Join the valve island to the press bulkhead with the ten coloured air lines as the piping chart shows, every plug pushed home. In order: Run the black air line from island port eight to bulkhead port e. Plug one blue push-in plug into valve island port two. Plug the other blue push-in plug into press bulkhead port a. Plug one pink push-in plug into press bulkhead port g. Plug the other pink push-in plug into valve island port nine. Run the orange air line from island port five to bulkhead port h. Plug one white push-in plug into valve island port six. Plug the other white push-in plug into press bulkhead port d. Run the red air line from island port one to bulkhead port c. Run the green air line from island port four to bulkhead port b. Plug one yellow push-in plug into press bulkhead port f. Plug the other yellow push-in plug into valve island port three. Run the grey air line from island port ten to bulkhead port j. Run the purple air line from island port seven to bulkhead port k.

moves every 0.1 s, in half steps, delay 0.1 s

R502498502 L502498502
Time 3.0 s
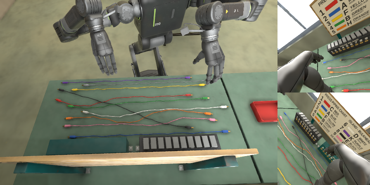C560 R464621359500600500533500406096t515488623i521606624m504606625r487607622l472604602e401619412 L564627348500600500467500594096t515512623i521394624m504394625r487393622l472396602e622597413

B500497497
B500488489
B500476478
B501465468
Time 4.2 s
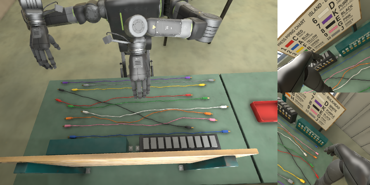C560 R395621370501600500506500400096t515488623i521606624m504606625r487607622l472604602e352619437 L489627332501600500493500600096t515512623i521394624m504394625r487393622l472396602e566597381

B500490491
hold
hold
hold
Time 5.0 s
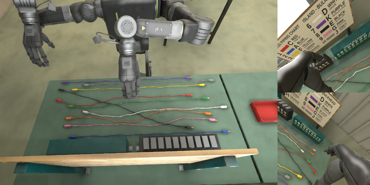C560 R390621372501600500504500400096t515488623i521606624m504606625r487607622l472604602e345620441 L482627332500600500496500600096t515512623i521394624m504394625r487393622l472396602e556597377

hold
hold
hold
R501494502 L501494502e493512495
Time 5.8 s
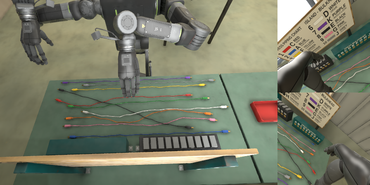C560 R390616372500600500504500400096t515488623i521606624m504606625r487607622l472604602e345614441 L482621332500600500496500600096t515512623i521394624m504394625r487393622l472396602e553604375

Re501490497 Le463552496
L503498501
hold
hold
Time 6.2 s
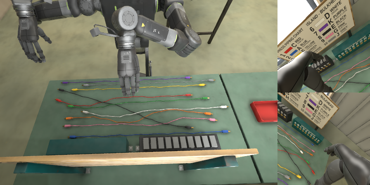C560 R390614372501600500504500400096t515488623i521606624m504606625r487607622l472604602e345613441 L482620332500600500496500600096t515512623i521394624m504394625r487393622l472396602e548611375

hold
R503496501 E501500
E516502
E545507
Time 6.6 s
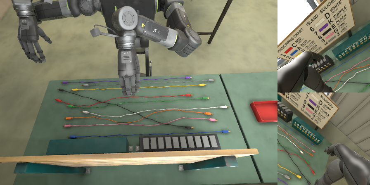C560 R390614372500600500504500400096t515488623i521606624m504606625r487607622l472604602e345612441 L483620332500600500496500600096t515512623i521394624m504394625r487393622l472396602e548611375

E577511
E598515
E600515
E581512
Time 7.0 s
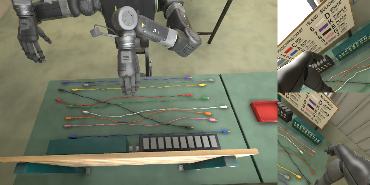C560 R390614372500600500504500400096t515488623i521606624m504606625r487607622l472604602e345612441 L482620332500600500496500600096t515512623i521394624m504394625r487393622l472396602e548611375

E549507
hold
hold
hold
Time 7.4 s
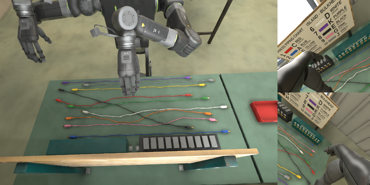C560 R390614372500600500504500400096t515488623i521606624m504606625r487607622l472604602e345612441 L482620332500600500496500600096t515512623i521394624m504394625r487393622l472396602e548611375

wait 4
Li499500500m500510500r500504501
Li497500500m500534493r500524499l501512505
Li495500500m501555471r501558481l504543504
Li495500500m502549457r502560455l507563481
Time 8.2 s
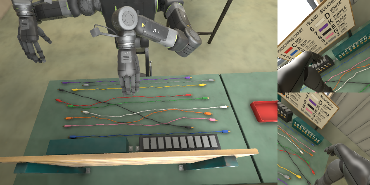C560 R390614372500600500504500400096t515488623i521606624m504606625r487607622l472604602e345612441 L482620332500600500496500600091t515512623i519394624m504417622r487409622l472403606e548611375

Lm502527461r503538450l506550456
Ll503522459
Lm500502493r501501489l500502478
Lm500500495r500500498l500499491
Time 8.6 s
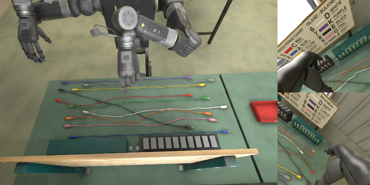C560 R390614372500600500504500400096t515488623i521606624m504606625r487607622l472604602e345612441 L482620332500600500496500600072t515512623i515395624m506456579r490460571l479462566e548611375

Lm500500496r500500496
hold
hold
hold
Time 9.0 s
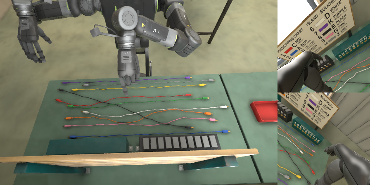C560 R390614372500600500504500400096t515488623i521606624m504606625r487607622l472604602e345612441 L482620332500600500496500600072t515512623i515395624m506456574r490460567l478461560e548610375

Ri499500500m500491500r500498500
Ri497500500m500470494r500475500l501490505
Ri495500500m501447474r501445484l504460505
Ri495500500m502449453r502441459l507438484
Rm502470457r502461446l506448457
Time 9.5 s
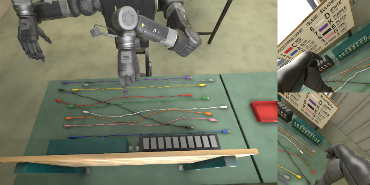C560 R390614372500600500504500400087t515488623i518605624m504574618r488579621l473590608e345612441 L482620332500600500496500600072t515512623i515395624m506456574r490460567l479461560e548611375

Rr502487462l503475456
Rl500497473
Rm500499498r500500496l500500493
Rr500500498l501500498
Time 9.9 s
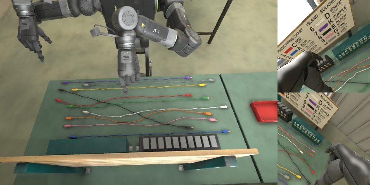C560 R390614372500600500504500400072t515488623i515605624m506544575r490540568l478538564e345612441 L482620332500600500496500600072t515512623i515395624m506456574r490460567l479461560e548611375

Rl501500498
Rl500501497
Rl500500499
Rl500500499
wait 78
R506498500
R512500500502500496500
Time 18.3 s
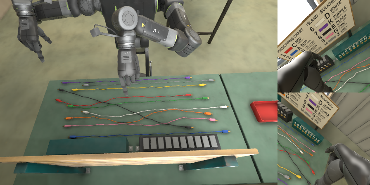C560 R390614372501600500504500400072t515488623i515605624m506543575r490540566l479539560e345612441 L482620332500600500496500600072t515512623i515395624m506456574r490460567l479461560e548610375

R522504499502500488500
R534510497505502480500
R548514498509502474500
R558516500513504466500e500498498
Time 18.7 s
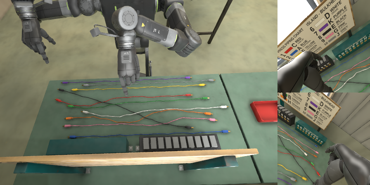C560 R395616371511599503503503400072t515488623i515605624m506543575r490540566l479539560e345612441 L482620332500600500496500600072t515512623i515395624m506456574r490460567l479461560e548611375

R568516502517508459500e500504494
R576516504522512451500e500504498
R582514505530516445500e498494500
R586512507536522437500e500494502 Le494506500
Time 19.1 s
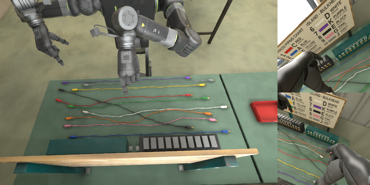C560 R411620372541590515500517401072t515488623i515605624m506543575r490540566l479539560e345610441 L482620332500600500496500600072t515512623i515395624m506456574r490460567l479461560e548610375

R586502507544530431500e498494504
R584498505554536426500e498492506
R576484494561544422500e500486510
R567476484571552418500e500482512
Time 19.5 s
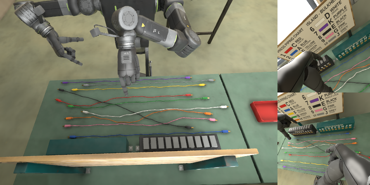C560 R429619374582551526496551414072t515488623i515605624m506543575r490540566l479539560e345609442 L482620332500600500496500600072t515512623i515395624m506456574r490460567l479461560e548611375

R551466472577558414500e498476514
R529456457579564413500e497476518
R508452444579568413500e497480522
R484448437575568414500e499480524
